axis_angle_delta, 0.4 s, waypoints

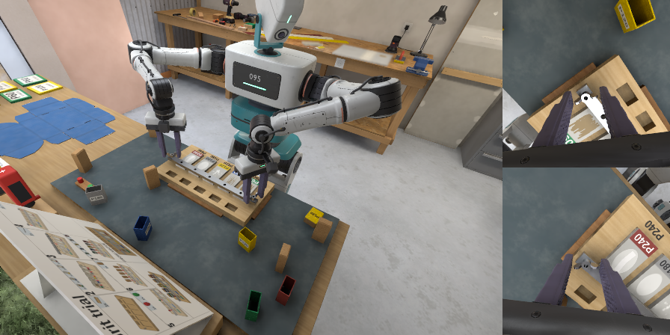R 434 -178 924, 0 0 -100, -56 83 0, 44. L 437 195 923, 0 1 -100, 88 -47 -1, 44. Base. Camera 923 427 1512, -67 -35 -65, -52 85 8

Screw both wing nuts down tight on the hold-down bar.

right position: 0.0 0.0 0.0; rotation: 0.00 -0.01 1.00 10.0; gripper: 0.4
left position: 0.0 0.0 0.0; rotation: 0.00 0.00 1.00 10.1; gripper: 0.4
base: 0.0 0.0 0.0
